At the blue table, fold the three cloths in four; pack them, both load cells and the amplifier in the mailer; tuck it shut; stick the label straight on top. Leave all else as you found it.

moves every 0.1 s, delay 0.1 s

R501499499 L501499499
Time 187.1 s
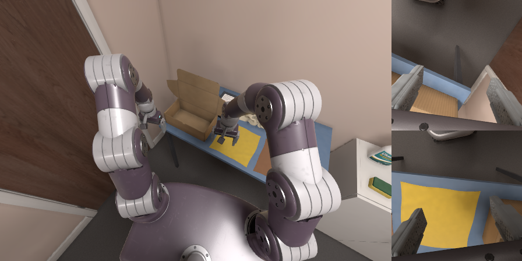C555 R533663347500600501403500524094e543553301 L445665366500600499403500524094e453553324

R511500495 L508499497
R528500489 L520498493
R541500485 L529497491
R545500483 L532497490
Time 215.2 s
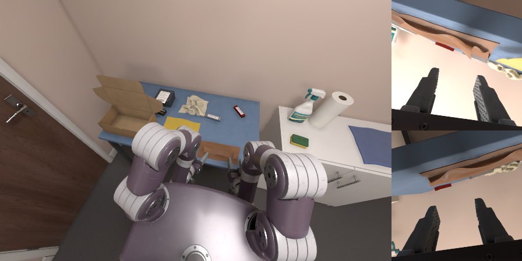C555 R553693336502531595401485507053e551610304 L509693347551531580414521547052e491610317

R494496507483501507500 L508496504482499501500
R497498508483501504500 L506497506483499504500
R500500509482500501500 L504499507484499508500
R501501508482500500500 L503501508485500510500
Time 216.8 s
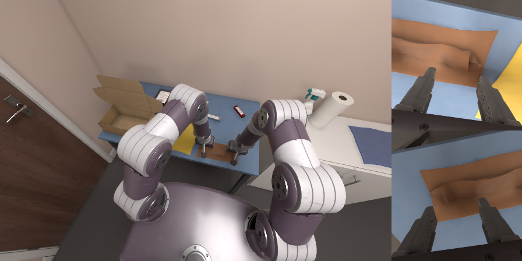C555 R552695349500597523403495523062e552574311 L515695358513597520403508525061e494575324

R500502503483500500500 L500503503485500510500
R501501501489500500500 L499501501491500506500
R500500499
hold
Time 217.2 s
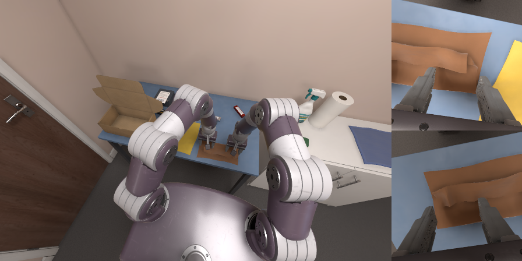C555 R553696350500600501403500524062e553577315 L515697359500600500403500524061e496579328

hold
hold
hold
R501505503500500500497 L502505502500500500493
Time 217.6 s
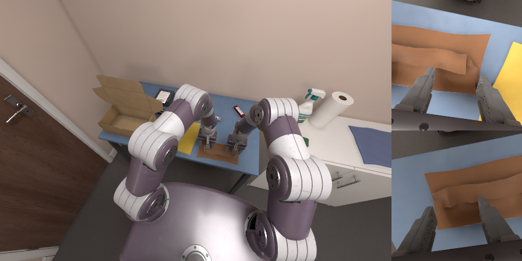C555 R553696350500600501403500524062e553578316 L515696359501600500403501524061e496579329

R501510505 L505510503500500500485
R501513506500500500497 L506513503
R501513507500500500495 L505513503500500500494
R500513506 L504513502
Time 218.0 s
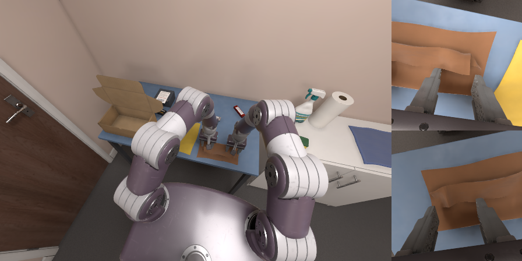C555 R553699351500600500403500524056e553581318 L516699360500600500403500524046e497583330

R500513504 L504513502
R500513502 L502514501
R500513500 L501513499
R499508496 L498508496
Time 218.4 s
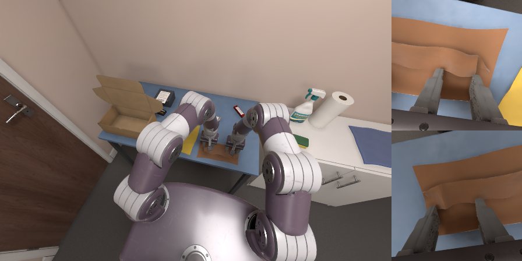C555 R553705354500600500403500524054e553587320 L518706361500600500403500524040e499588332

R498502493 L497502493
R498499491 L496499491
R498499490 L497499491
R498499491 L497499492
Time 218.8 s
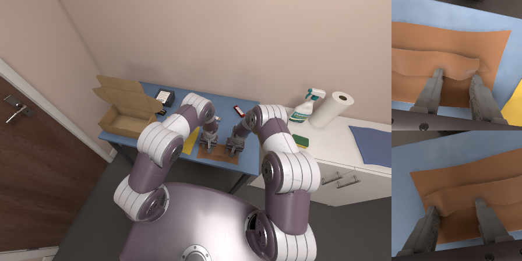C555 R553708352500600500403500524054e553588320 L517708359500600500403500524040e499589331

R498499491 L497499491
R498499491 L496499491
R498499491 L496499492
R497499491 L496499491
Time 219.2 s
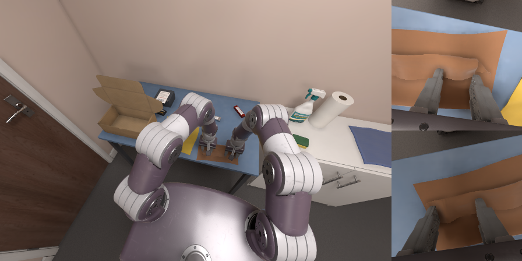C555 R552708348500600500403500524054e552587319 L516708356500600500403500524040e499588330

R497499492 L497500491
R499499494
L499499498
L499499499
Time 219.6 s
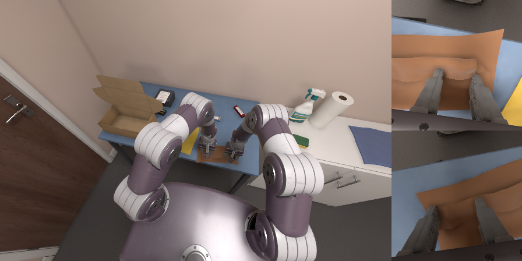C555 R551708346500600500403500524054e552586319 L515709353501600500403500524040e499587330

hold
hold
hold
R499490500500500500490 L500493500
R500481503500500500490 L500486501
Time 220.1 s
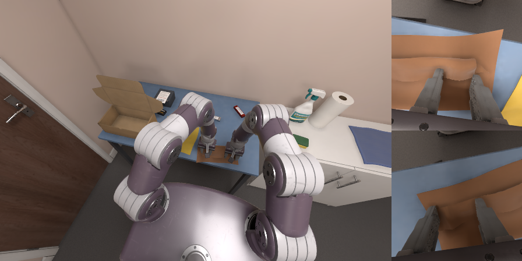C555 R551708345500600500403500524054e552586319 L515708353500600500403500524040e499587330

R504481509500503500494 L499484503500502500500
R508488515500506500496 L497486505500504500500
R509492520500507500500 L495489508500506500500
R510493521500507499500 L494491511500507500500
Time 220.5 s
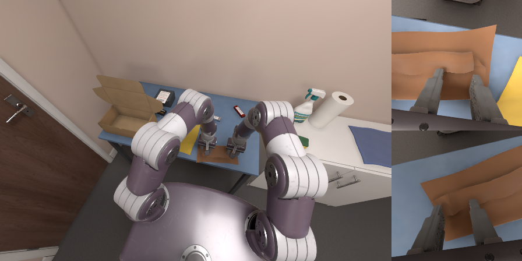C555 R553701349500600500404499528040e553582318 L514703355501600500404501526040e498583329

R510493521500507499500 L493491513500508500500
R509493520500507500500 L492491512500508501500
R509492520501507500500 L493491512501508501500
R509492518501507500500 L493492511501508500500
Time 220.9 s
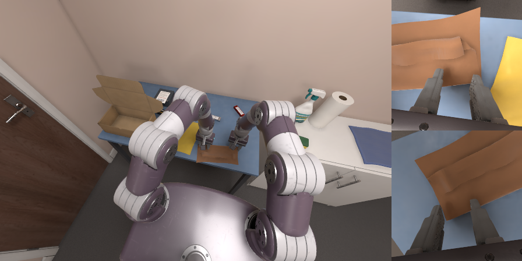C555 R557699358500600500407500537040e555583320 L512699359500600500407501537040e495581330

R506495512 L496495507500505500500
R502498504500502500500
hold
hold
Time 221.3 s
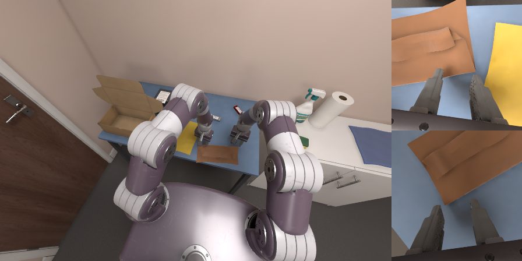C555 R560697363500600500410500543040e557585321 L510698363500600500410500544040e493580331

hold
hold
R499504499500493500500 L499504500500494500500
R499508498500487500500 L499508502500487500500
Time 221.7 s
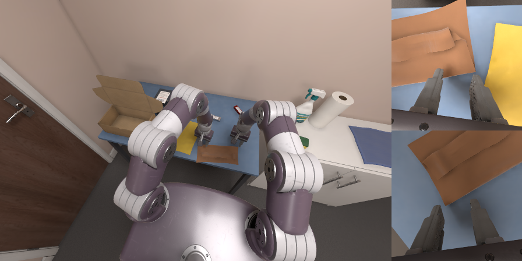C555 R560697363500600500410500544040e557584321 L510698363500600500410500544040e493580331

R498511497500484500500 L499511502500484500500
R498511497500484500500 L499511503501484500500
R498511497501484500500 L499511502501484500500
R499510497501484500500 L499510502500484499500
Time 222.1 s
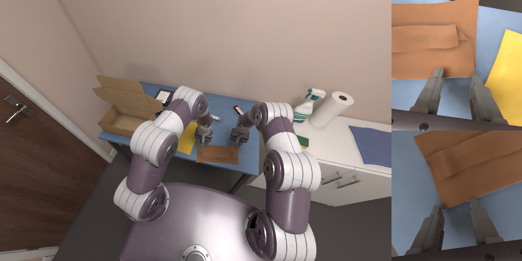C555 R559701363500600500403500524040e557588322 L510702364500600500403500524040e493584333

R499510498500487500500 L500510502500487499500
R499511499500491500500 L500511501500491500500
R499512499500495500500 L500511500
R500510499 L499511499500498500500
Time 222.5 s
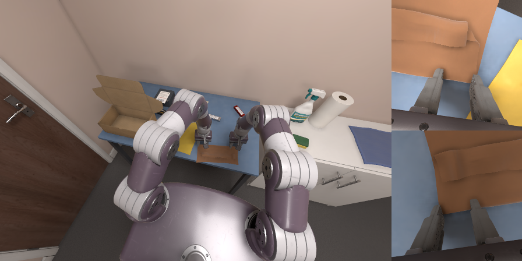C555 R559706362500600500400500506040e557591323 L510707365500600500400500506040e494588335

R500506499
R499502499501500500490 L499504498500500500490
R498501499500500500490 L501502498500501500490
R497501499500500500497 L503501499500501500496
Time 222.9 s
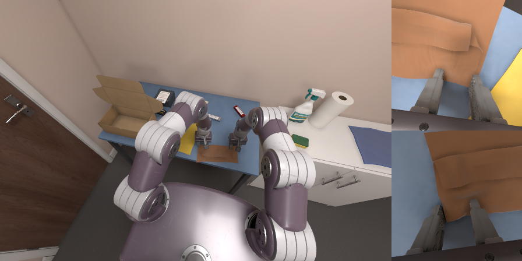C555 R559709362500600500400500504030e557594324 L509710365500600500400500504031e494591336

R497501499 L504501499
R497500499500501499490 L504501499500500500493
R496500499 L504501499
R496501499500500500497 L504501499500500499494
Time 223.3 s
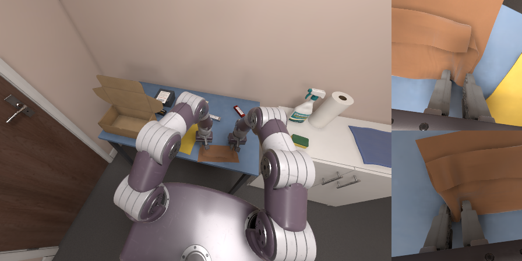C555 R558709363500600501400500504018e556594324 L511710365500600500400500504020e495591335

R496501499 L503501499
R497501499500500500494 L503501498501500500494
R496501499 L504501499
R496501499500500500495 L504501499500500500495
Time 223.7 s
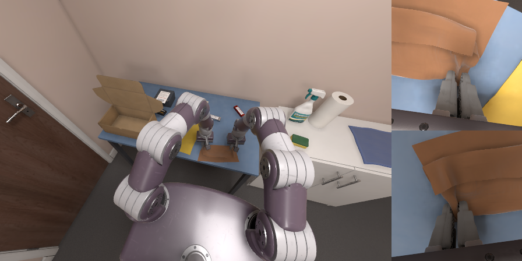C555 R556709363500600501400500504010e555594324 L512709365500600500400500504008e496591335

R496501498500500500495 L504501499
R496501498 L504501499
hold
hold
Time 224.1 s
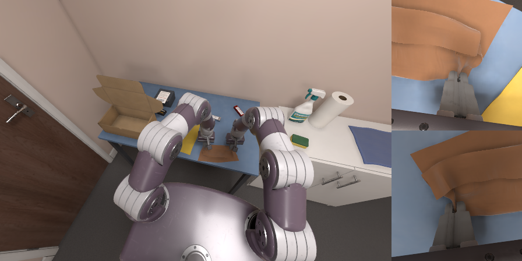C555 R555709363500600501400500504004e554594324 L514709365500600500400500504002e497592335

hold
R500488497503503500500 L500489500503503498500
R501476494506506500500 L501476501506506496500
R502468490507506500500 L501468500507507496500
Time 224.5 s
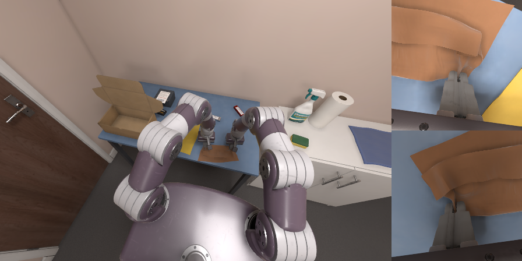C555 R554708362500600502400500505004e554592322 L514708365500600501400500505002e496590334

R501468487506506500500 L500468496506506497500
R501469487506505500500 L500469495505505497500
R502471487506505500500 L500470494505505498500
R502471488505505501500 L500469495505505498500
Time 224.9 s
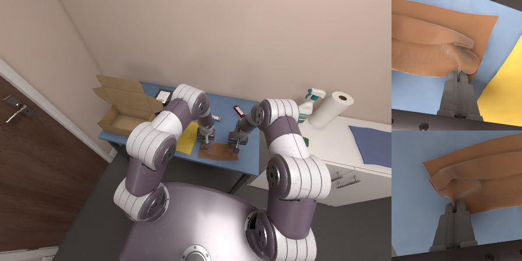C555 R555696358500599511401499513004e554578316 L514697365506599509401504514002e494578329

R501470488505504501500 L500469494505504498500
R500469489504504500500 L500469494504503498500
R500469490504504500500 L499470493503503498500
R500469492504503500500 L499470494503503498500
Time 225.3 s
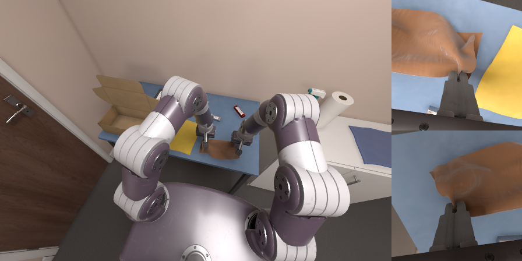C555 R556682353501598520402497520004e554566307 L514683362510598517402507521002e490566322

R500471492503502500500 L499472495503503499500
R500481495502502500500 L500481496502502499500
L500493498501501500500
hold
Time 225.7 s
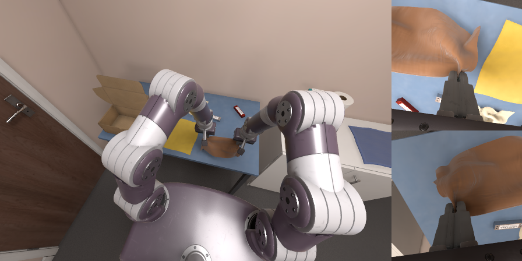C555 R556671351501597525403495523004e554557300 L514672361513597521403508525002e487558316

hold
hold
hold
R497500486498500501500 L496500486498500500500
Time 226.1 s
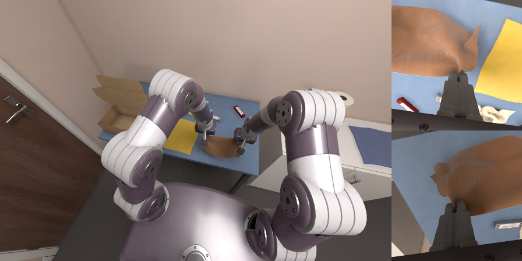C555 R556672350501597524403495523004e554557299 L514672360513597521403507525002e487558315

R495501475497500501500 L493501475497500501500
R493501470496500500500 L492502470497500502500
R493502469496500500500 L492502470496500502500
R493505471496500501500 L493505472496500502500
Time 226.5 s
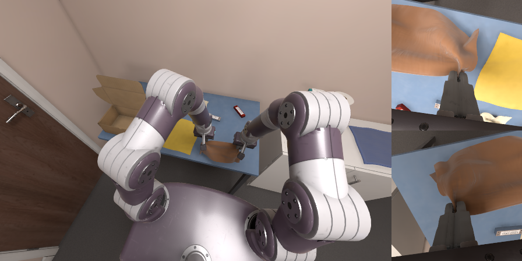C555 R554672343501598521403496524004e553555296 L512673353511598518403507524002e486556313

R494509473495500501500 L493509473495500502500
R494512474494500500500 L494513474495500503500
R494515475495500500500 L494516476495501503500
R495519482496500500500 L495520481496501502500
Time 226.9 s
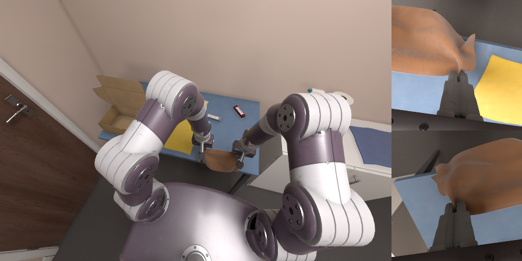C555 R552676331500599514403497524004e552555296 L509676342508599512403505524002e487556311

R497524489496500500500 L497523489498500501500
R498526494 L499526494498500501500
R499527497498500500500 L500528497498500501500
R500526500 L501527500499500501500
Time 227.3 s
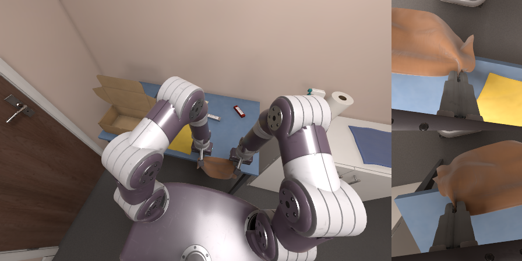C555 R551686326500600509403498524004e551562301 L508686337506600507403504524002e492563314

R501525504498500500500 L501525503499500501500
R502522510498500500500 L502521510499500501500
R504519516498500500500 L504519516499500501500
R505517520498500500500 L505517520498500501500
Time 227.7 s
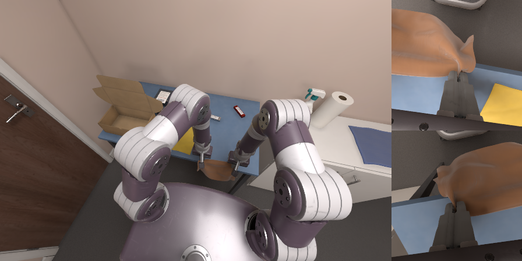C555 R551696328500600506403499524004e551571309 L508697338504600505403503524002e495572320

R505516521 L505515521498500501500
R505511523499500500500 L505511523499500501500
R506507525498500500500 L506507525499500502500
R506505526 L506505526
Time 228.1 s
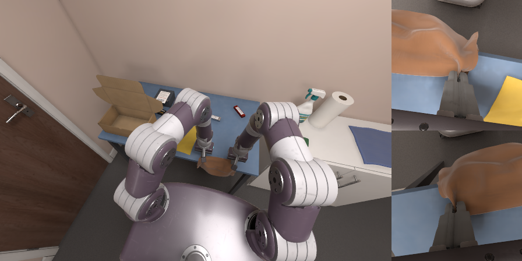C555 R553703337500600503403499524004e553579314 L511704347502600502403502524002e497581326

R507505526499500500500 L506505526499500501500
R507504527499500500500 L506504527
R506503527 L507503527
R506503527 L507502527
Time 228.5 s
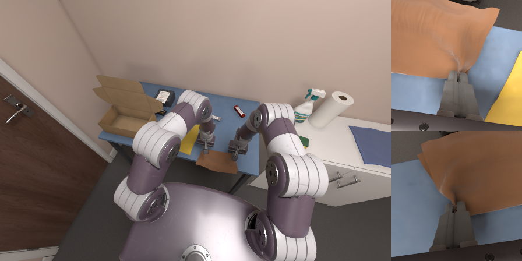C555 R556706348500600500403500524004e555585319 L513706359500600500403500524002e497587332

R507502527 L507502527
R507502527 L506502527
R506502525 L506503525
R503502515 L504501515
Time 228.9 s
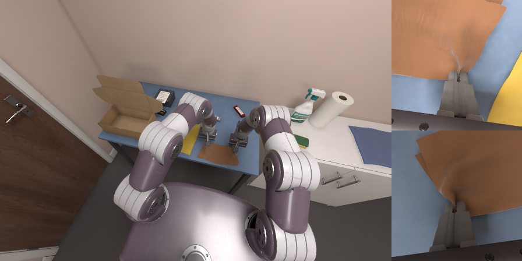C555 R559707360500600500403500524004e557591322 L516707370500600500403500524002e497593336

R501500505 L501500505
hold
hold
hold
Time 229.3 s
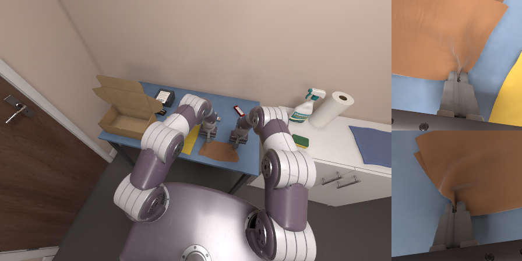C555 R560708364500600500403500524004e557594323 L517708374500600500403500524002e497595337

hold
R500502500 L500502499
R500504500500500500509 L500504499500500500510
R501504499 L498504499
